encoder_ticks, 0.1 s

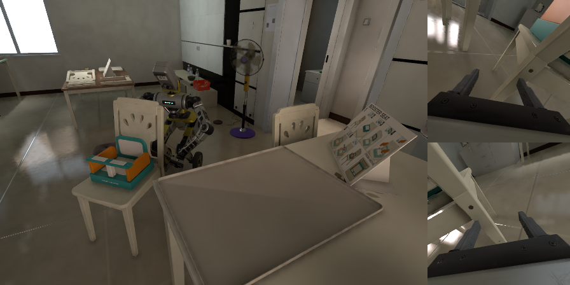R joints 60 41 -125 97 -23 -83 -34, 479 -271 374, 91 -27 -32, -33 -93 -17, 83. L joints 62 35 -123 92 -33 -67 -32, 519 176 378, 95 -7 -31, 1 -96 27, 83. Torso joints 29. Base. Camera 1771 790 1335, -87 -20 -46, -24 97 2
2730,2515,627,3154,1785,1108,1658,83,2748,2449,644,3090,1674,1291,1683,83,29,0,0,2048

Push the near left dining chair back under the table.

2681,2485,645,3077,1676,1153,1595,83,2719,2339,623,2993,1672,1245,1592,83,30,0,0,2048
